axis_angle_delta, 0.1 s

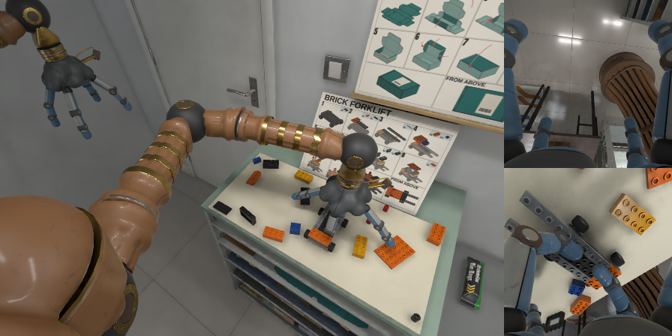R 272 -759 69, 0 0 -100, -60 80 0, 27, tips 0 -24 163, 146 0 157, 0 23 163, -146 0 158. L 745 -120 335, 0 0 -100, 0 -100 0, 195, tips 0 110 179, 110 0 179, 0 -110 179, -110 0 179. Base. Camera -73 -448 748, 69 -14 -71, -29 -95 -9

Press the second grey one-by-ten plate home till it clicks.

right position: 0.0 0.0 -0.1; rotation: 0.14 0.24 0.96 0.2; gripper: 2.7; thumb: 0.0 0.0 0.0; index: 0.0 0.0 0.1; middle: 0.0 0.1 0.0; ring: 0.1 0.0 0.0
left position: 0.0 0.0 0.0
base: 0.0 0.0 0.0
